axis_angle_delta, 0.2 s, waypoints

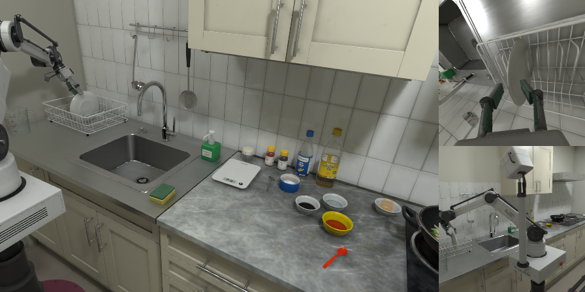R 730 416 1073, 22 -46 -86, 16 88 -44, 40. Base. Camera -351 -1033 1571, 81 39 -44, 46 -89 6

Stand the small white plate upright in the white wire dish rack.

position: -0.1 0.0 0.2
base: 0.0 0.0 0.0
